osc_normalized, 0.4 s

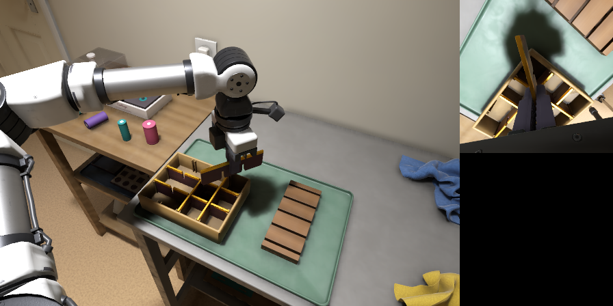R 671 -93 123, 0 -1 -100, -81 -58 0, 3. Camera 253 -158 575, 70 12 -70, 18 -98 1

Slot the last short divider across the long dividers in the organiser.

[-0.017, 0.338, -0.026, 0.005, -0.006, 0.431, 1.00]
